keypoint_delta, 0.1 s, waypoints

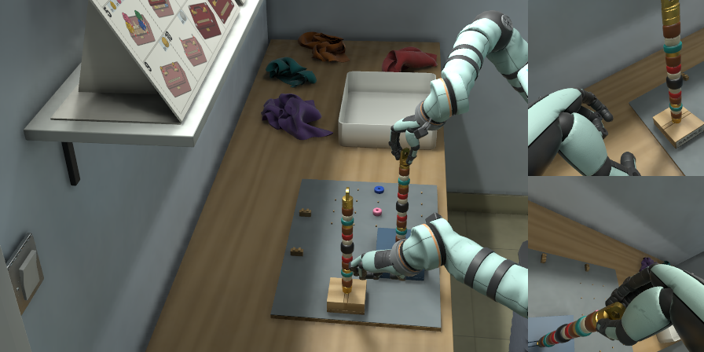R 254 887 1437, 0 100 0, -62 0 79, 15, tips 13 25 104, 17 53 105, 3 53 105. L 166 980 1158, 8 91 42, 98 0 -19, 29, tips 13 -11 91, 13 -68 91, 5 -37 62. Base. Camera 1176, -3 54 84, 100 5 0

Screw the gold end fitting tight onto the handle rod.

R499500500496500514507500488t500501500i500500500 L500500501495500500504500498t500500500i500500500m500500500 B500500500
